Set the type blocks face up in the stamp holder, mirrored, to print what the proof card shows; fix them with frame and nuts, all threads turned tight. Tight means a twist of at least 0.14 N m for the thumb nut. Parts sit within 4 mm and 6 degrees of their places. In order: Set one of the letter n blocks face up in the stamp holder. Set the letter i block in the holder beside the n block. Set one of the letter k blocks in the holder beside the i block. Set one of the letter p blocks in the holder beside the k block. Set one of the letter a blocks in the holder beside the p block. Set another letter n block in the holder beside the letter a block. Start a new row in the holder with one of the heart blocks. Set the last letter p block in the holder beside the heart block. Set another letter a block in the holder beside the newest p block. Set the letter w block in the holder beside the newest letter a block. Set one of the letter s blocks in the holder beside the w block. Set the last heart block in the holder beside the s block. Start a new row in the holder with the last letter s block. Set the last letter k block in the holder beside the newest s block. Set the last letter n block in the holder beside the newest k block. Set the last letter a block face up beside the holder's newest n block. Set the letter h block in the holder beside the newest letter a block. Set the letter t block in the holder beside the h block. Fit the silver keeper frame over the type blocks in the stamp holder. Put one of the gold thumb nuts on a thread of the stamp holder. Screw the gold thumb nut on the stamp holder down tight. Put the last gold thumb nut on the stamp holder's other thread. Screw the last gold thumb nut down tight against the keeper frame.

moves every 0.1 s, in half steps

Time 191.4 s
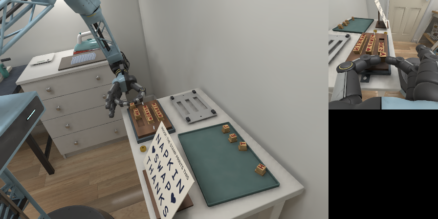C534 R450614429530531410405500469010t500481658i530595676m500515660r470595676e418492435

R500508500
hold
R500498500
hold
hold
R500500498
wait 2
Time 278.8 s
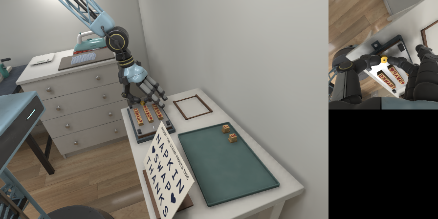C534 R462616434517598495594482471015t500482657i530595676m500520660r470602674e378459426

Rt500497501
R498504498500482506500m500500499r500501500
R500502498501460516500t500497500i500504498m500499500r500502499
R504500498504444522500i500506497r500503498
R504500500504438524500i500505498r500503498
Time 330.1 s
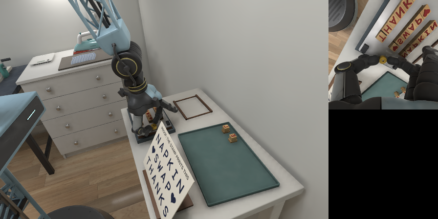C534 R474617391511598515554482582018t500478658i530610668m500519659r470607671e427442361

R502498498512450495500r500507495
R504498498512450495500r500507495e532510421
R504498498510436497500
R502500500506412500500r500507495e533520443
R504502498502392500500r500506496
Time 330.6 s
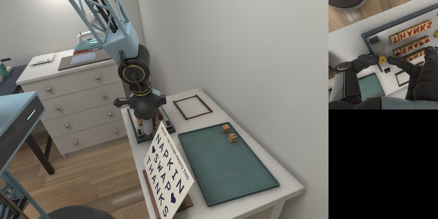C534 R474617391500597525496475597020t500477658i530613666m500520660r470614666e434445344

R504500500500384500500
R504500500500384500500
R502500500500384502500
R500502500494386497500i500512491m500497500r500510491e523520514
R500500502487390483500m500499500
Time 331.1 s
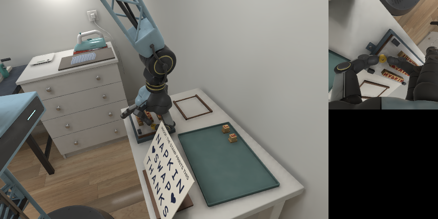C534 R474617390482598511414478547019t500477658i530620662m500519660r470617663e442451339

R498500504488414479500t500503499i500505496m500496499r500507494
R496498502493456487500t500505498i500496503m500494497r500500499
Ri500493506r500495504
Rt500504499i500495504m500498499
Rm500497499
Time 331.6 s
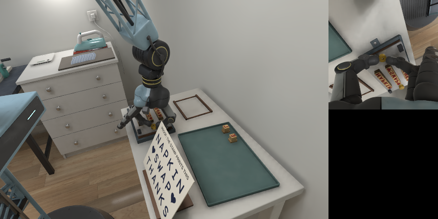C534 R474617391488599503403487521015t500478658i530614666m500516659r470613667e440450345

R500500498502522506500t500505498i500498501m500496498r500499500
R500502498508560519500t500506498i500497502m500494498r500499501
R500502498510594521500i500496503m500494497r500499501
R498502498507612513500i500493504r500500499e494494478
R494502500502618504500i500495503m500492496r500499500
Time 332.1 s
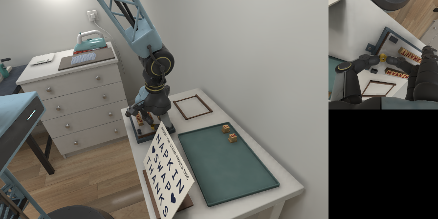C534 R475617390484597517430477568015t500479658i530609669m500517660r470609670e441450339

R494502500502618502500r500498501
R494504502502618502500i500495503r500493504
R494504502502618502500
R494504504498606502500
R494504504494580504500i500497501r500496502
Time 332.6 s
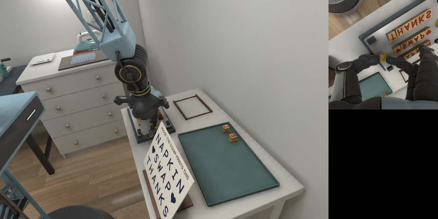C534 R475617390508597523528476593015t500479658i530602674m500517660r470601673e433444345

R495504506492560505500e474490570
R494504504490552505500i500498501m500492495r500496502
R496504504490550505500i500496502e472496575
R496504504489546509500
R496504504489542511500e478504572
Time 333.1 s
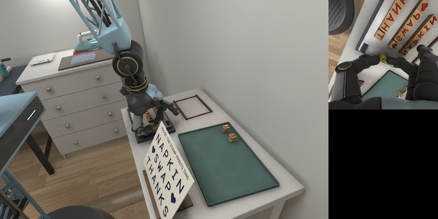C534 R475616390510599511566485574015t500479658i530597676m500517659r470597675e426442363

R496502504487538513500
R496502504487538513500e487510559
R498502504487538513500
R498502500489554511500e494512545
R498504500493582509500
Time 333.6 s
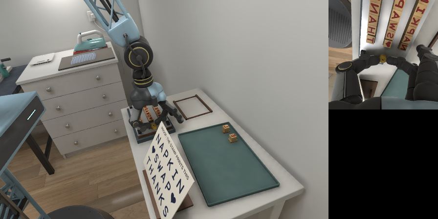C534 R475616391502600501587497549015t500480658i530596676m500518659r470597676e423444376

R498504498497606508500
R498504498499616512500
R496504498499598512500t500502499m500495498r500499500e497516538
R496504498501556508500t500499500m500499500r500499500
R494504498500498500500m500500501r500501500
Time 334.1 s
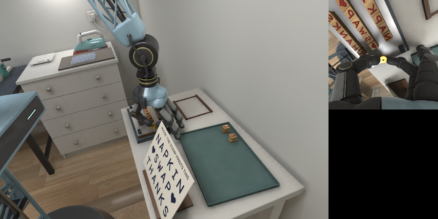C534 R475616390496600501596505471015t500480658i530596676m500519659r470596676e421447385

R494504499499440492500t500498500r500501500
R494502500499400488500t500498500m500501500
R496502502499386490500
R498502500501396492500m500499500
R500500498505424490500m500499500e512490453
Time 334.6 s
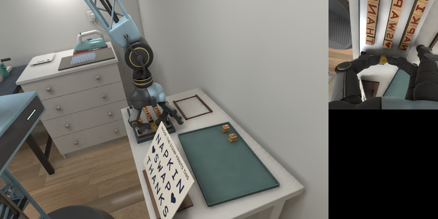C534 R475617391503600501586497552018t500479658i530596676m500520659r470598676e423444377

R498498498511448489500e508488453
R498500498513460487500
R500502498513460487500t500499500i500509495r500509495e515492441
R500502496513460489500i500511494r500510494
R500500498511456491500i500509495e526500428
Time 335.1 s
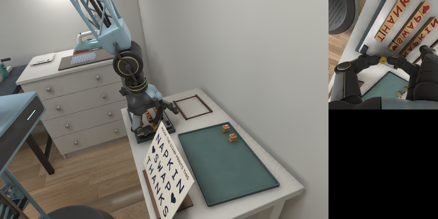C534 R474617391511599513559483579019t500478658i530605672m500520659r470605671e426442363

R502498498511454493500e528502425
R502498498512452495500i500505497r500505497
R502498498512450495500i500509494r500508495e530510423
R504500498508432497500
R502500500504406500500
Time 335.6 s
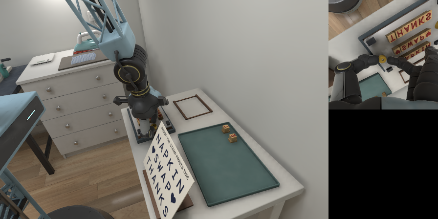C534 R474617391504597524511476596019t500477658i530614666m500519659r470614666e433444346

R502500498500390502500
R506500498500384500500t500501500
R502500500500384500500e536530479
R504500500500384500500i500510492m500501501r500510492
R500500500494386495500m500497501
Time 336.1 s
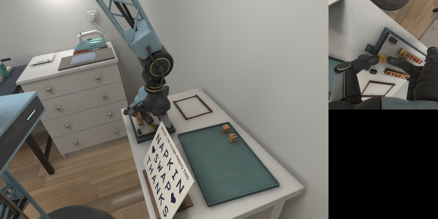C534 R474617390482597516423476560020t500477658i530620661m500520660r470620661e442450338

R498500502486392481500t500502499i500507494m500499500
R498500502488422479500t500504498i500499501m500496498r500500499
R498498502493464489500t500505498i500493506m500494497r500494505
Ri500493506m500495498r500493506
Ri500492506r500492506
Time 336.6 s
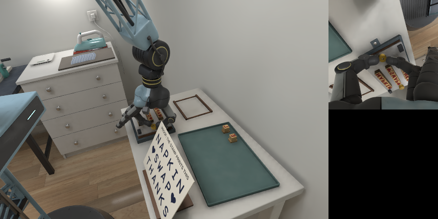C534 R474617391488599503403487521015t500478658i530618663m500516659r470618663e440450345

Rt500505498i500492506m500495498r500492506
R500502498503530510500t500506498i500492506r500492506
R500502498508568521500i500492505m500494498r500492505e519514464
R500502498512598521500i500494504r500492505
R498502498507612509500
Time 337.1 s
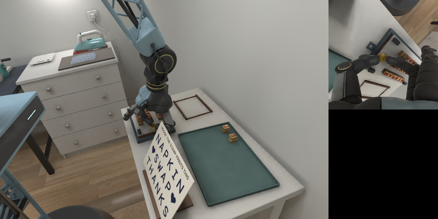C534 R475617390481597513420477556015t500479657i530607671m500517660r470606671e442451340

R494502500502618502500i500495503m500493496r500494503
R494504502502620502500i500497502
R494504502502620502500r500495503
R494504502502618502500i500499501r500495502
R494504504498598502500i500499500
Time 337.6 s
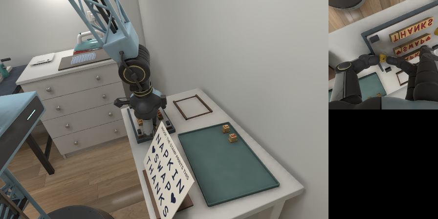C534 R475617390505597524517475595015t500479657i530604673m500517660r470598675e435445342

R494504504494574502500i500501499
R497502506490558505500i500502498m500492496r500498501e470490577
R497502506490552505500i500499500r500498501
R496502504491548507500i500496502
R496504504489544509500i500495503e474500578
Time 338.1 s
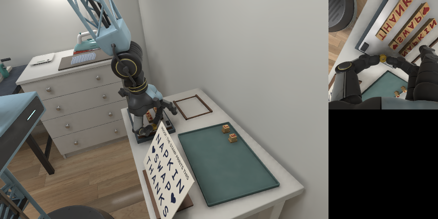C534 R475617390511598513561483577015t500479658i530601673m500517659r470595676e427442360

R496504504487540511500i500495502
R498502502487540513500e483508566
R498502502487540513500
R498502502487540513500i500497501e494512549
R498504500491560511500
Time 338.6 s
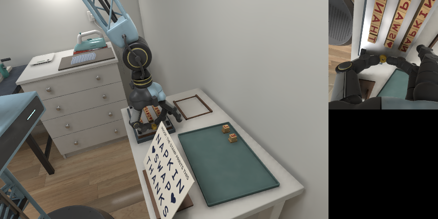C534 R475616391504600502583496555015t500480658i530596675m500517659r470595676e423444375

R498504500495592508500
R498504498497612508500
R498504498499616512500t500503499m500493497
R496504498501584512500t500501500m500496499
R496504498500540506500t500499500m500499500
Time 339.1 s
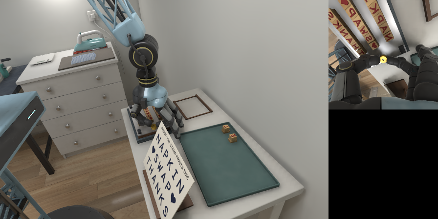C534 R476616391496600501596505472015t500481658i530595676m500519659r470595676e421447384

Rm500500501
Rt500498500
R496504498500468496500t500498500m500501500
R496504498499424490500
R496502500499394488500
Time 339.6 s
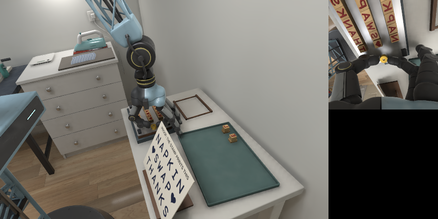C534 R475617390500600500600500504019t500479658i530595676m500521659r470595676e422446383

R498500500501386492500m500499500
R498500500503404492500
R500500498507432489500
R498498498511452487500e510488449
R498502498513458487500e511492445
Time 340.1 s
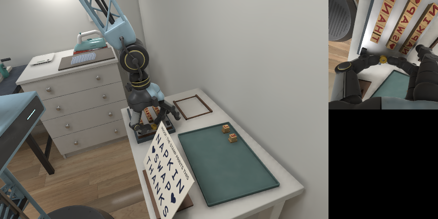C534 R475617391506600505576492564018t500478658i530595676m500520659r470595676e424443370

R500502498513460487500t500499500
R500500498513458489500e524498426
R502498498513454491500
R502498496512452495500e530504423
R502500496510452495500i500498501
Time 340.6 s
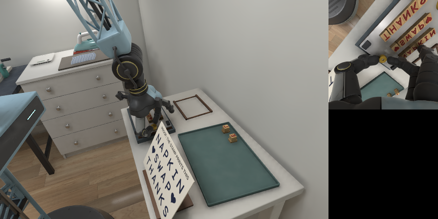C534 R475617390510598519541479589019t500477658i530597675m500520659r470595676e430443353

R500502498510442497500i500496502e530514431
R502502498506418500500i500497501
R504500500502396500500
R502498500500386500500i500499500
R502500500500384502500t500501500i500501500
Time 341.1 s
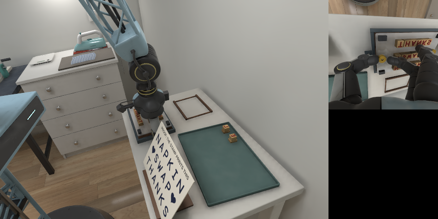C534 R474617391494597523472476593020t500477658i530594676m500520659r470595676e438447340

R504500500500384502500i500501500
R502502500496386498500t500501500i500531481m500499501r500530481
R500500500489388487500m500496501
R498500502486404479500t500501500i500523484m500500501
R498498504491444483500t500503499i500504496m500498498r500505496
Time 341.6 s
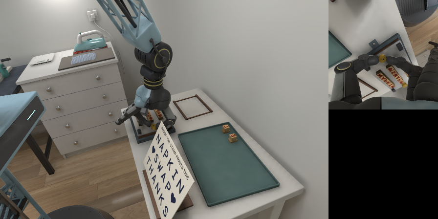C534 R474617391487599504404486524017t500477658i530623658m500518660r470623659e442451341

R498500500495480492500t500504498i500495504m500496497r500496503
Rt500503498i500492506m500498498r500493506
Rt500504499i500492506m500498500
R498500498500514504500i500492506m500497499r500494505
R500500498505550516500t500505499i500492505m500496499e514510477
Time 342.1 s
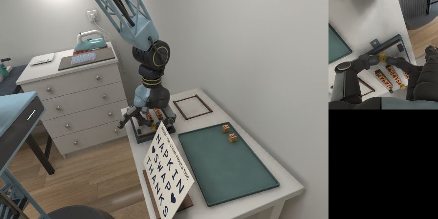C534 R474617391487599504405486526015t500478658i530613666m500517659r470615665e441450342

R500502498510586523500t500506498i500492505m500495498r500495503
R498504498509608517500i500492505m500494497r500496503
R496504498506616505500i500492505r500496502
R494502500502618502500i500492505m500492496r500494504
R494504502502620502500i500492504r500495503e464472527
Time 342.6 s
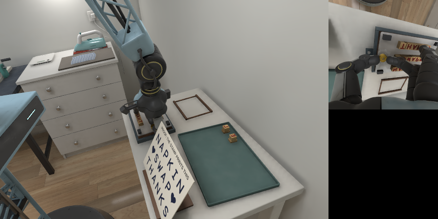C534 R475617390493597523468476591015t500479657i530600674m500518660r470607670e440449337

R494504504500620502500r500494504
R494504504498612502500
R494504504496586502500t500504499i500498501
R496504504494564502500i500498501r500499500e475488562
R496504504490554505500e476492568
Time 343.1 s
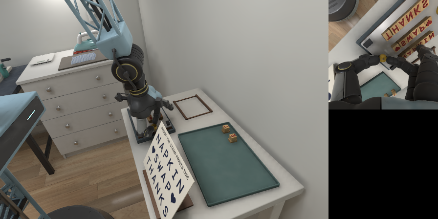C534 R475617390510598519543478588015t500479657i530596676m500517660r470602674e431443350

R496504504491552507500
R496504504489548509500r500497501e475498580
R496504504487544511500
R496504504487540513500r500496502e480506574
R498502504487540513500r500496502e485510561
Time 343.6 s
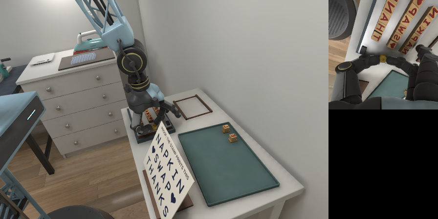C534 R475617390507599507575490566015t500479658i530595676m500517659r470599675e425443367

R498502502487542513500e490512553
R498502502489556511500
R498504500493582509500
R498504500497606508500r500498500
R496504498499616512500
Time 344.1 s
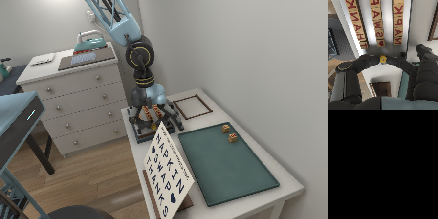C534 R475616391500600500600500505015t500480658i530595676m500518659r470595676e422445380

R496504498499598514500t500502499m500496498r500499500
R496504498499554510500t500499500m500499500r500502500
R494504500500498500500m500499500
R494504500499440492500t500498500m500500501
R496502500499402488500t500498500
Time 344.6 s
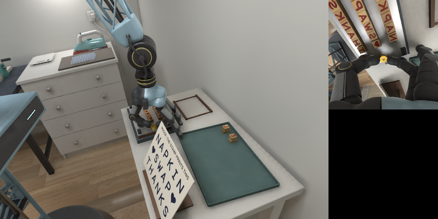C534 R475617390498600500599502489017t500480657i530595676m500519659r470597676e422446383

R496502500501386490500
R498502500503396492500
R498500498507422489500
R498500500511444487500m500499499
R498500498513456485500e513490443
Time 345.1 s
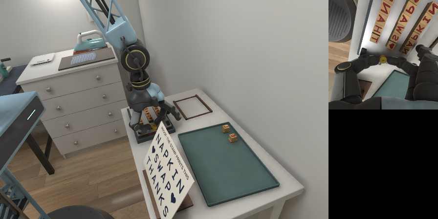C534 R475617391507600506575491566017t500479657i530595676m500519659r470596676e425443370

R500502496513458485500
R500502498513456487500e522498430
R502498498513452491500
R502498498512450495500e530506421
R500500498510450497500
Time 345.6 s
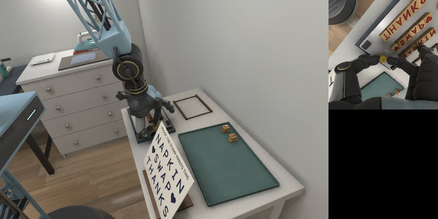C534 R475617391510598519541478589018t500478657i530598675m500519659r470596676e430443353

R500502498510442497500e532514427
R502502498506418500500i500496502
R504500498502396500500
R504500500500386500500i500499500
R502500500500384500500
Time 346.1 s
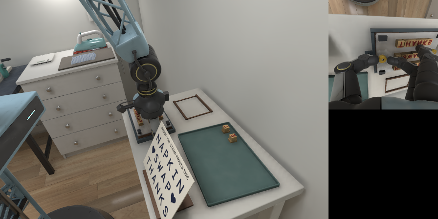C534 R474617391492597523463476590019t500477658i530595676m500519659r470596676e439448338

R504500500500384502500
R502500500496384498500i500530481m500499501r500528481
R500500500489388487500m500497501
R498500502486404479500m500501501e485488559
R498498504491444483500t500503499i500505496m500498499r500506495
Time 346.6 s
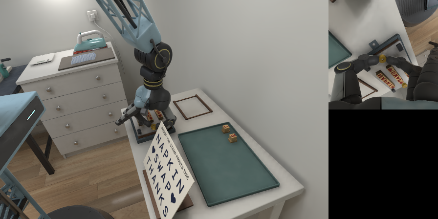C534 R474617390486599504404486523018t500477658i530623658m500518660r470623658e443452339

R500500502t500504499i500497502m500497498r500495504
Ri500494505r500492506
Ri500495504r500492506
R498500500500512504500t500504499i500492506m500496499r500492506
R498502498505548516500i500492506m500495498r500492505
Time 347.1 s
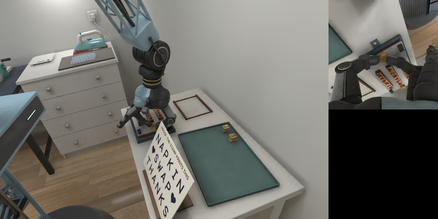C534 R474617391487599504405486527015t500479658i530615665m500517659r470613666e442451341

R500502498510584523500t500505498i500492506m500495498r500492505
R498504498511608517500i500492505m500495497r500492505
R496502498506616505500i500493504m500494497r500492505
R494502500502618502500i500495503r500492505
R494502502500618502500i500494503r500492504
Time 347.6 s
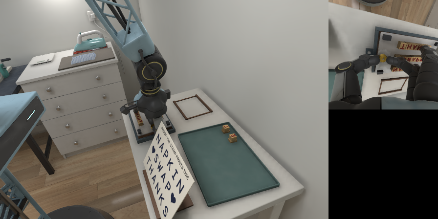C534 R475617390490597522458476588015t500479657i530605671m500517660r470602673e440449336

R494502502500620502500i500494503r500494503
R494504504500612502500
R494504504496586502500i500495502m500493496r500497501
R496502504492564503500
R496502504490554505500i500496502e472490577
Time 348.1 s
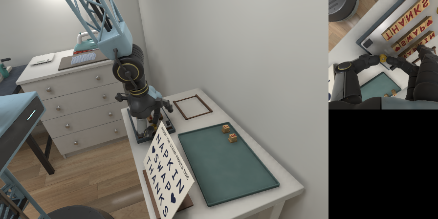C534 R475617390510598519543478588015t500479657i530597675m500517659r470594676e431443350

R496502504490552505500
R498504502489548509500e476498578
R498502504487544511500
R498502502487542513500e482506570
R498502502487542513500e487510559
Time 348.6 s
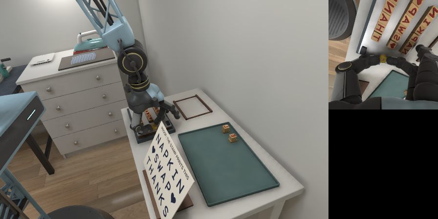C534 R475617391507600507575490565015t500480657i530595676m500518659r470594676e426443367

R498502502485542513500
R500504500489560513500
R498504500495590508500
R498504498497612508500
R498504498499616512500m500493498
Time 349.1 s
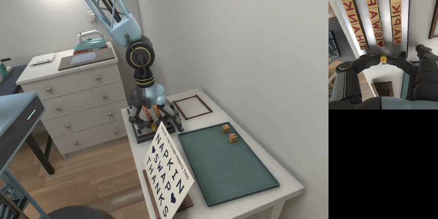C534 R475617391500600500599500510015t500481657i530595676m500518659r470594676e422445380

R498504498499588512500t500501499m500496499
R496504498501544508500t500499500m500499500
R494504498500484498500t500499500m500500501
R494504499499430490500t500498500m500501500
R496504500499396488500
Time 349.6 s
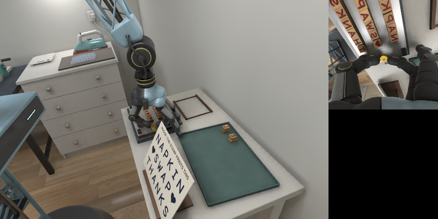C534 R475617390499600500600501502018t500480657i530595676m500520658r470594676e422446382

R498502502501386492500m500499500
R498502502503400492500
R500500498507428489500
R498500498511448487500
R500502498513456485500e515490439
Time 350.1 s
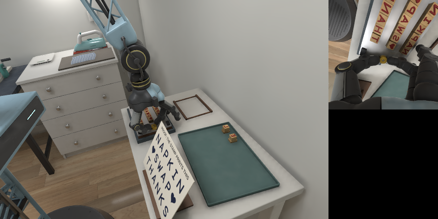C534 R475617391507600506574491567017t500479657i530595676m500519658r470594676e425443369

R500502496515458485500t500499501m500499500e517494434
R500500498515456489500
R502498498513452493500e529502419
R502498496512450495500
R500500498510450495500e530510423
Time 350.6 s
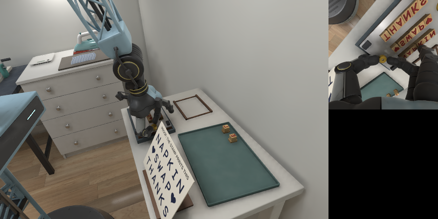C534 R475617391510598518544479588017t500478658i530599674m500518658r470594676e431443352

R500502498508438497500i500495503e532516427
R502502500506414500500t500501500i500495502e535522435
R504500500502392500500i500497501
R506500498500384500500i500498500
R504502500500382500500
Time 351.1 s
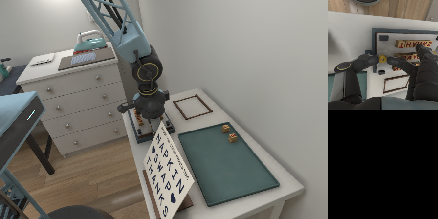C534 R474617391491597522459476588018t500478658i530595676m500518658r470595676e439448337

R502502500500384502500t500502499i500501500
R502500502496386496500t500501500i500530481m500499502r500530481
R500500502489390483500m500501501e502500544
R498500504486410479500t500503499i500520486m500498500r500520486
R498498502491452485500t500505498i500498501m500495497r500498502
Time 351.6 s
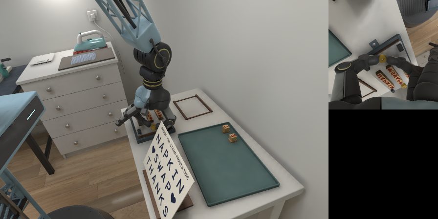C534 R474617391487599504404486523017t500478658i530621660m500518659r470621660e443452339

R500500500496486494500t500506497i500492506m500494497r500492506
Ri500492506r500492506
R498500500t500505498i500492505r500492506
R498500500500518506500i500492505m500495498r500492505
R500502498507556517500i500492505m500494498r500492505
